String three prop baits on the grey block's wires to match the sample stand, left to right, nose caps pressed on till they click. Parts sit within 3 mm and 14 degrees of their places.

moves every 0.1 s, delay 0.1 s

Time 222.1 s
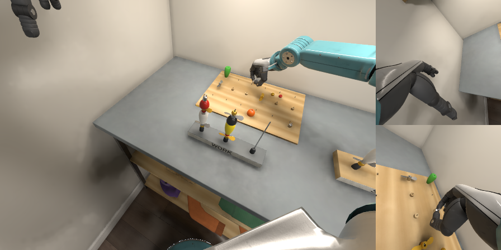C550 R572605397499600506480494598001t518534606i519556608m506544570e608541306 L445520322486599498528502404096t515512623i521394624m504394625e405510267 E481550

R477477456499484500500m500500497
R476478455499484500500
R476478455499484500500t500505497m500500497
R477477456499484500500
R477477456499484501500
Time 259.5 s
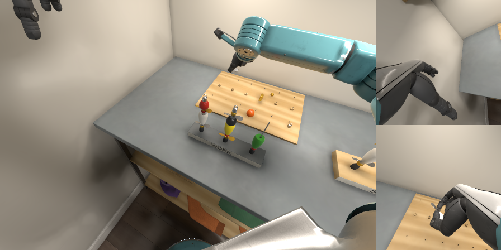C550 R544582386476593530569494573001t518534606i518556608m506544564e598543314 L445521322486599498528502404096t515512623i521394624m504394625e405511267 E481550

R507474478500483500500
R506477481500488500500
R504482485499494500500
R502489491499498500500
hold
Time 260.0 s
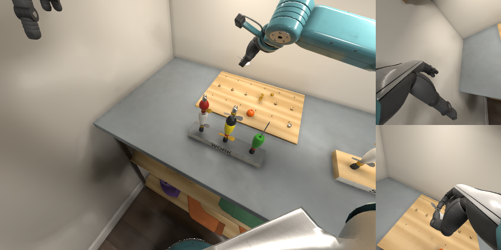C550 R547571376470593523551495586002t518534606i518556608m506545563e610539305 L445521322486599498528502404096t515512623i521394624m504394625e405511267 E481550

hold
hold
B496502500
B485506500
B470512500
B458517500
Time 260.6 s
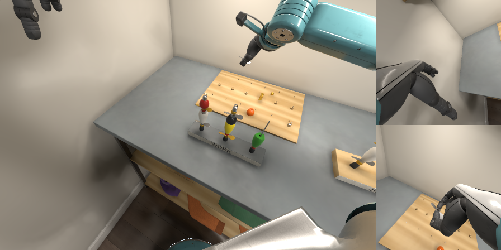C551 R547571376470593523551495586002t518534606i518556608m506545563e610539303 L445521322486599498528502404096t515512623i521394624m504394625e405511266 E481550

B453519500
B455518500
B463514500
B477509500
hold
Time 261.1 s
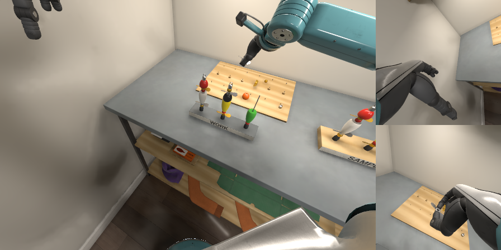C550 R547570376470593523551495586002t518534606i518556608m506545563e610539305 L445521322486599499528502404096t515512623i521394624m504394625e405511267 E481550

hold
hold
hold
hold
hold
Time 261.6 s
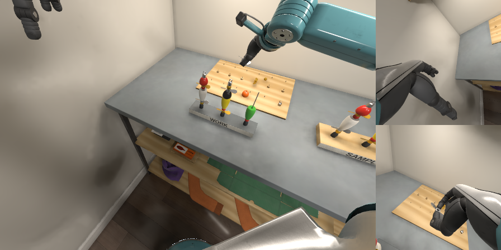C550 R547570376470593523551495586002t518534606i518556608m506545563e610539304 L445521322486599498528502404096t515512623i521394624m504394625e405511267 E481550

hold
R503501490500497500500
R506501480500493500500
R507502476500488500500
R507503477500483500500
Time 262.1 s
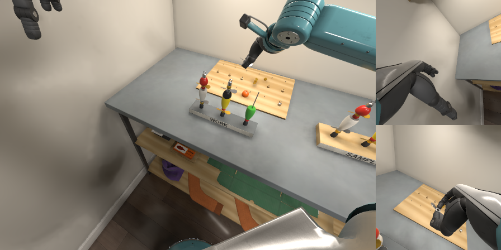C550 R548570372469593522547495588002t518534606i518556608m506545563e614539301 L445521322486599498528502404096t515512623i521394624m504394625e405511267 E481550

R506503479500481500500
R506503481500481500500
R506503482500481501500
R506502482499480501500
R506501482499480500500
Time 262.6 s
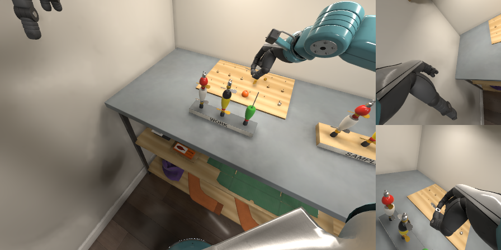C550 R551572361464593511516494598002t518534606i518556608m506545563e624539288 L445521322486599498528502404096t515512623i521394624m504394625e405511267 E481550

R506501481500480500500
R506501479500481500500
R507500476500482500500
R507500476500487500500
R506501478500493500500
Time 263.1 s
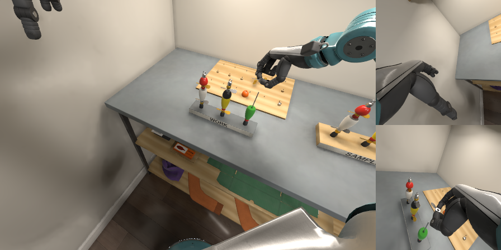C550 R555573349462593498482495598002t518534606i518556608m506545563e630537275 L445521322486599498528502404096t515512623i521394624m504394625e405511267 E481550

R503505489499497500500
R500508500
R498508505
R499505504
hold
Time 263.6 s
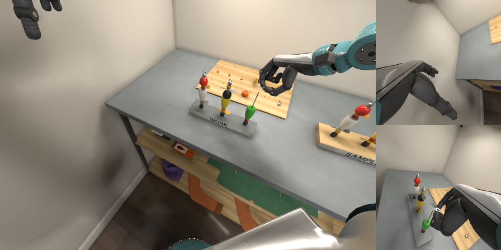C550 R556575345462593495475495597002t518534606i518556608m506545563e631536271 L445521322486599498528502404096t515512623i521394624m504394625e405511267 E481550

hold
hold
R497500500500504500500
R494500500501509500500
R493501500501511500500
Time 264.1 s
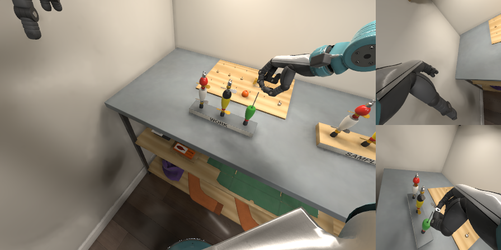C550 R555576345462593496479495598002t518534606i518556608m506545563e631536272 L445521322486599498528502404096t515512623i521394624m504394625e405511267 E481550

R494503500500510500500
R497505500499506500500
R499505500500503500500
R500506500
R500507500
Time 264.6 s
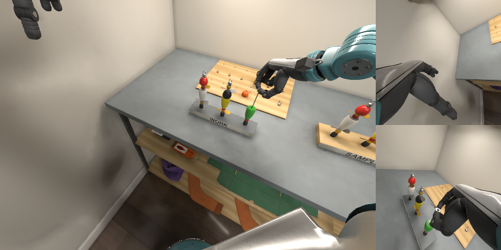C550 R553577345462593502491495599002t518534606i518556608m506545563e630537273 L445521322486599498528502404096t515512623i521394624m504394625e405511267 E481550

R500509500
R500511500
R500517499
R500522500
R500525500
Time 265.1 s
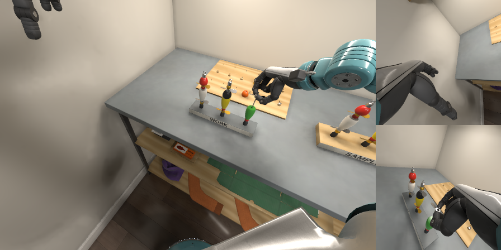C550 R553584345462593502491495599002t518534606i518556608m506545563e630537273 L445521322486599498528502404096t515512623i521394624m504394625e405511267 E481550

R500524500
R500519500
R500512500
Rt499503498i502493496
R500501500
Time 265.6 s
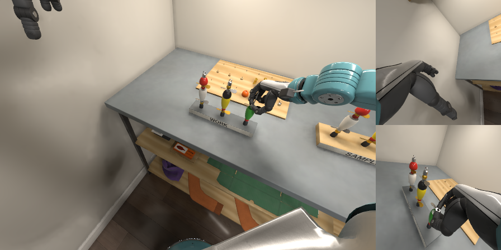C550 R553594345462593502491495599002t518534606i519556608m506545563e630538275 L445521322486599498528502404096t515512623i521394624m504394625e405511267 E481550

hold
hold
hold
hold
R500500501
hold
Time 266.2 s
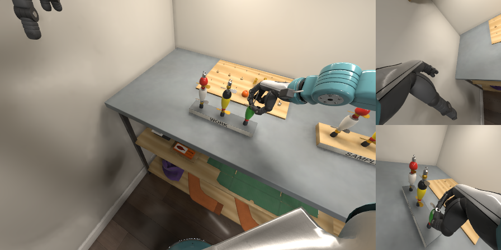C550 R553594345462593502491495599001t517534606i520556608m506545563e630538275 L445521322486599498528502404096t515512623i521394624m504394625e405511267 E481550

hold
R500501501i500495497
Rt500501499i500498499
R500502500t500499500i500501500
R500501500t500498500i500501500
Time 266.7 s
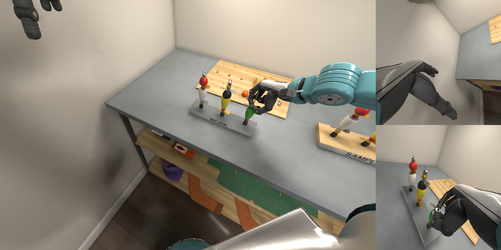C550 R553594346462593502491495599002t517534606i520556608m506545563e630538275 L445521322486599498528502404096t515512623i521394624m504394625e405511267 E481550

R500499500t500497501i500502500
R501497501t500497501i500502500
R506494501t500494501i500507499m500500502
R512492502t499491500i498512499m500499506
R520486505t499492499i498512500m500500506e505497486
